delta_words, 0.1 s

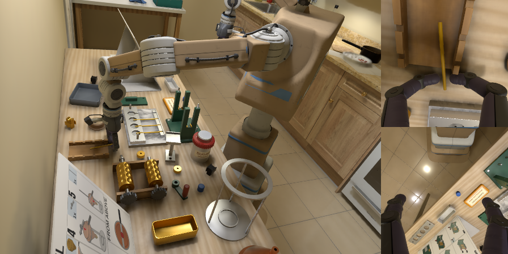R 203 426 1118, 0 100 0, -53 0 -85, 126, tips 0 -74 146, 0 74 147. L -168 671 721, 0 100 0, -46 0 89, 14, tips 0 16 130, 0 -15 131. Base. Camera 671, 11 59 80, 98 -18 0

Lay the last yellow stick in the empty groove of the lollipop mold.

R right 0 tipaway 0 L right 0 tipaway 0 close 10t500495500i500505500 B500500500
